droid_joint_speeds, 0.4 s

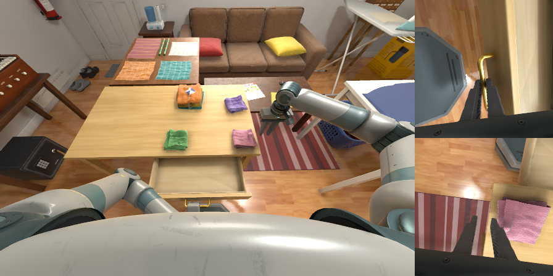R joints 59 52 -71 109 70 -90 54, 546 -307 833, -1 0 -100, 0 100 0, 30. L joints 30 17 -120 132 -6 -115 28, 205 51 686, 45 -1 -90, 90 3 44, 11. Torso joints 733. Base. Head 0 57. Camera 125 -2 1444, 54 0 -84, 0 -100 0

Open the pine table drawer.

[0.00, 0.00, 0.00, 0.00, 0.00, 0.00, 0.00, 0.77, -0.06, 0.01, 0.04, 0.03, 0.09, 0.01, 0.00, 1.00, 0.000, 0.000, 0.000, 0.000, 0.00, 0.00]
